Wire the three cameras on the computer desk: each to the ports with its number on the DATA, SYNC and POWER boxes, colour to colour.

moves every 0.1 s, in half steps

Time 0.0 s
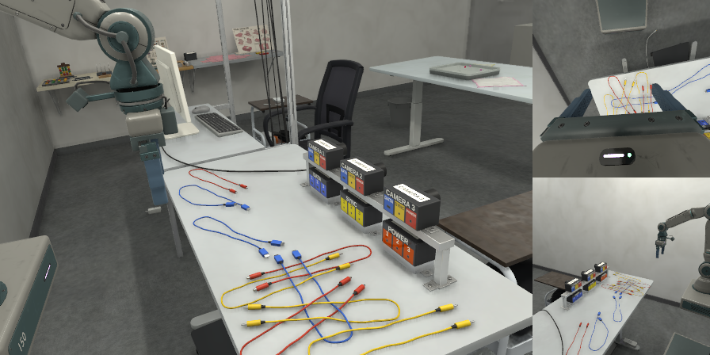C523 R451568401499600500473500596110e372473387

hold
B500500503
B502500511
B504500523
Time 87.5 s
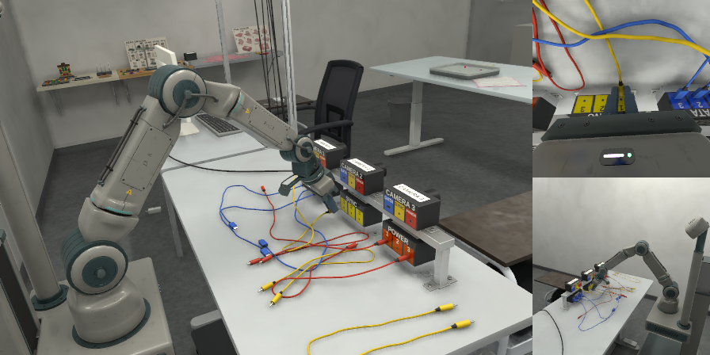C523 R535644510540590519457500590010e452540459

hold
R503500500502502499500
R508500504502504499500
R511500504
R511500504
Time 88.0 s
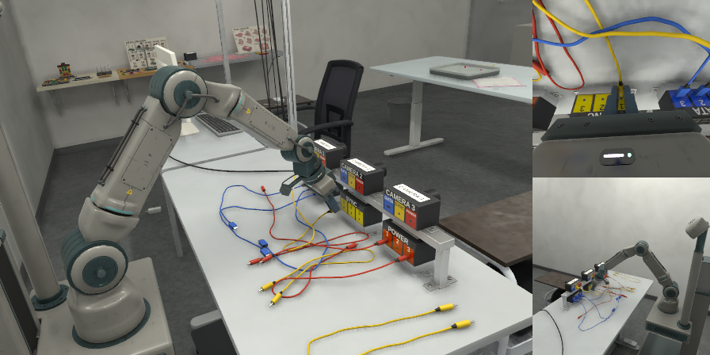C523 R537644511541589518459500591010e452540460

R510500502
R510498505
R512498505
R515500506
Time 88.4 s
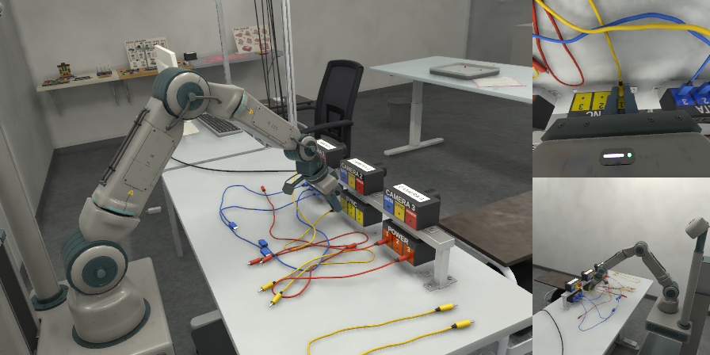C523 R538644511541590518459500591010e454541460

R518500506
R519500507
R522500510
R522500510
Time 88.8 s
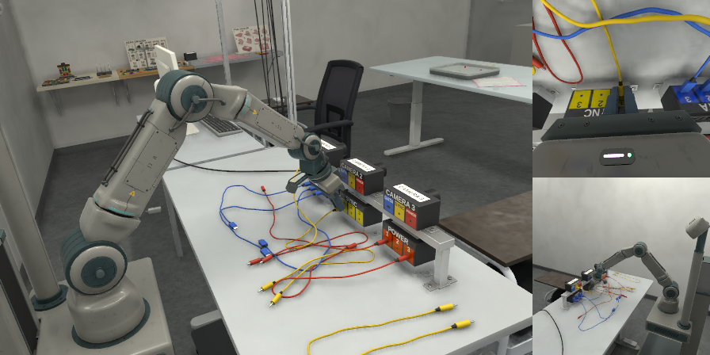C523 R540644512540590518459500591010e455543461

R518500509
hold
R519500507
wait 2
R515500506
R508500504
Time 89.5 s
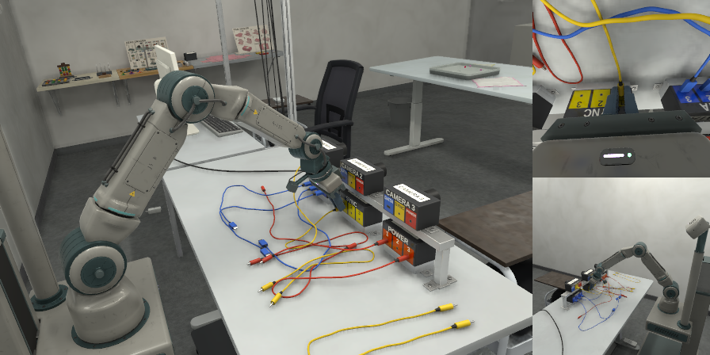C523 R540644512539591517459500591010e456543461

R504500502
R500500500
R497500500
R500500500500500497500
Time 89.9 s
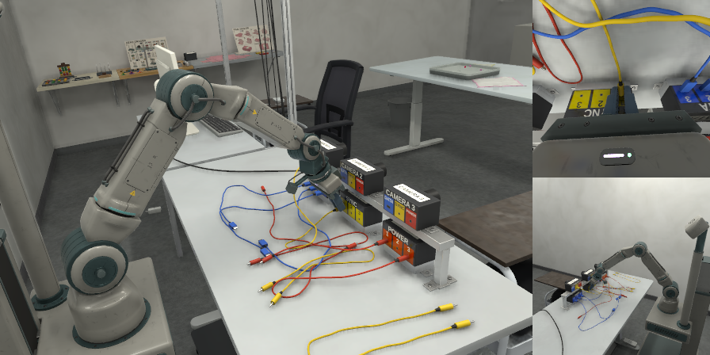C523 R540644512541590518459500591010e455542461

hold
hold
R499498498
hold
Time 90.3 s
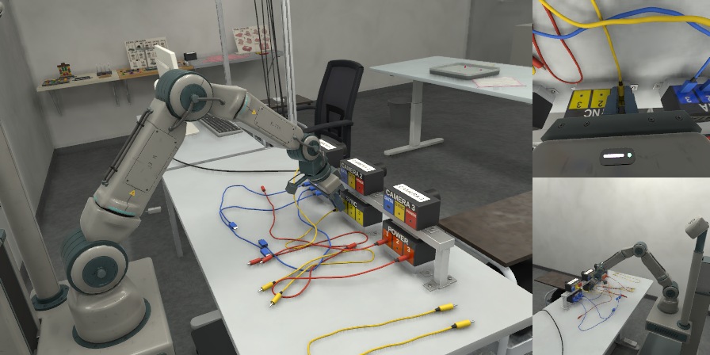C523 R540644512541589518459500591010e455542461

hold
R497498500500500500512
hold
hold
R499500498
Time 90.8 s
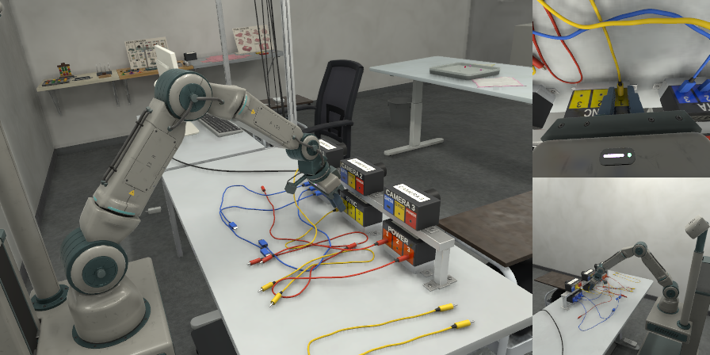C523 R540643512541589518459500591022e454542461

R496488495
R488466492
R472446482500510500500
R453438469500526500500
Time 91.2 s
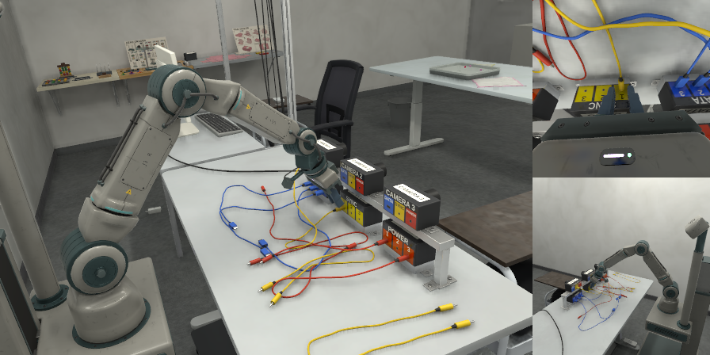C523 R537638510542589517461500592022e450538459

R442444463500546500500
R446460461500564500500
R453474463500574500500
R458480465498578501500e453496532
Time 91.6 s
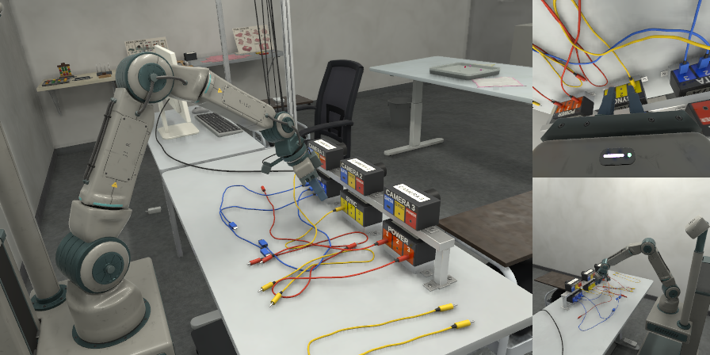C523 R526629503545589500500500600022e434532463

R458480465498580501500
R458482465498580501500
R456484467500580500500
R456484467500580500500
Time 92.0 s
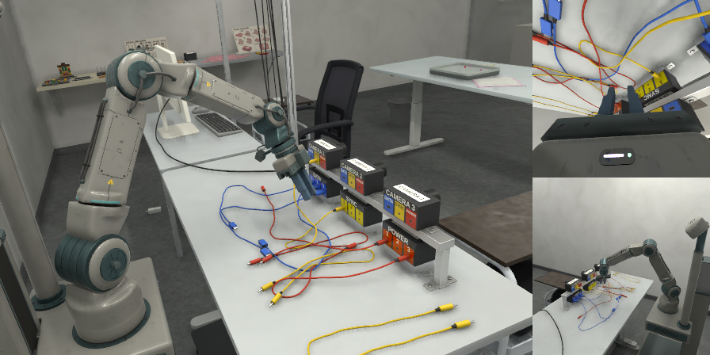C523 R518625495538589475554501584022e428533468

R456484467500578500500
R456484467498578501500
R456484464498578501500
R461490463498578501500
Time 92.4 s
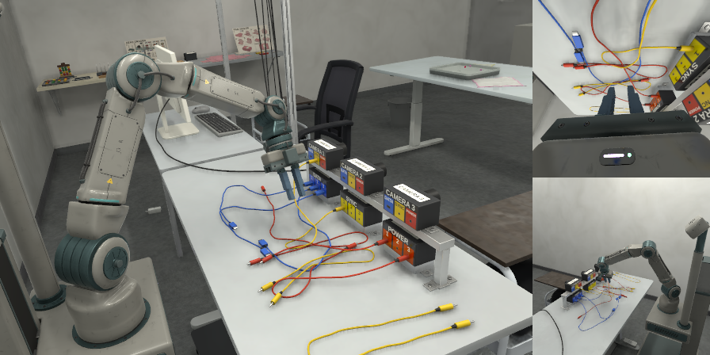C523 R509621488519589458590501543022e427534472

R462498461500578500500
R462508461500578500500
R459516464500578500500
R459522467500578500500
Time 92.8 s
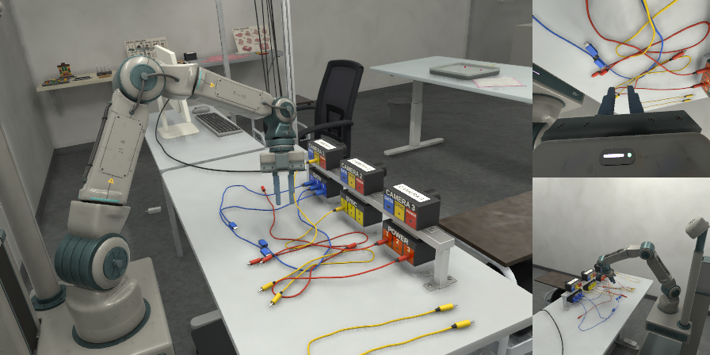C523 R500622481495589454599500489022e429536475

R460522471501578502500
R460522471501578502500
R458522472500578500500
R458524472500578500500
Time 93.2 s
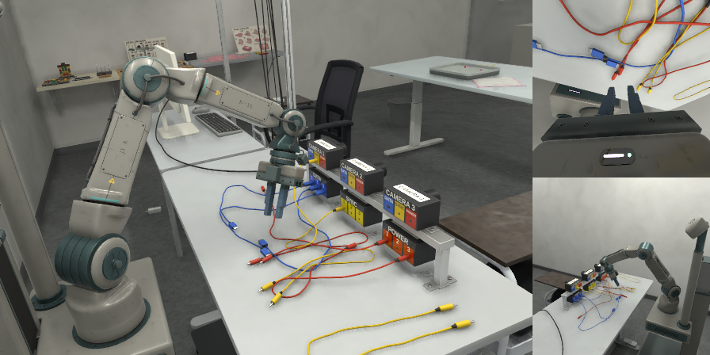C523 R493626476474589462582500443022e431537475

R456532469500574500500
R449544462500564500500
R452552462500544500500
R465556472500522500500
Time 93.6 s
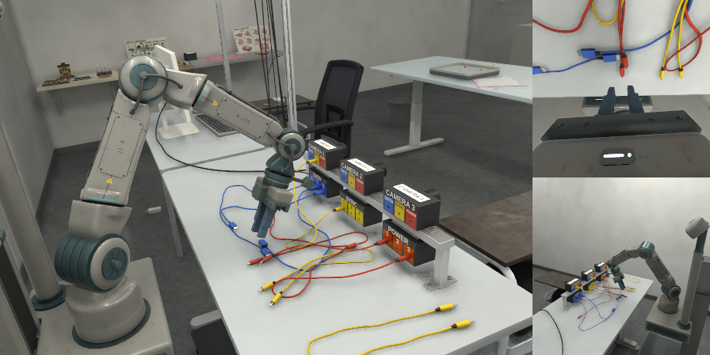C523 R483634469459589479546500411022e432536472

R481550484
R492534494
R499516498
R503506500
